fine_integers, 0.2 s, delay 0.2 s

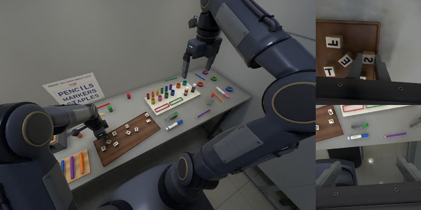R 336 -365 377, 0 0 -100, 0 -100 0, 110. L 444 94 28, 0 0 -100, 99 12 0, 23. Base. Camera 41 -37 648, 58 -30 -76, -46 -89 0
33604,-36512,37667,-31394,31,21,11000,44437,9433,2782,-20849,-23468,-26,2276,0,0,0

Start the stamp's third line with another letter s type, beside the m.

33599,-36522,37665,-31402,31,4,11000,44478,9492,4413,-20945,-23368,-22,0,-7,13,0
